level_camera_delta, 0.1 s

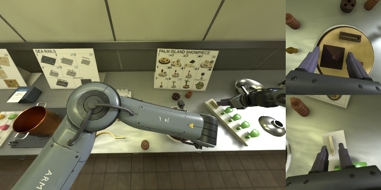R 516 547 311, -20 89 41, 90 0 44, 28. L 189 537 201, 9 86 50, 99 0 -17, 67. Base. Camera 635, 0 83 56, 100 0 0

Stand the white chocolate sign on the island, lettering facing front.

R500500500 L497483492500504500497
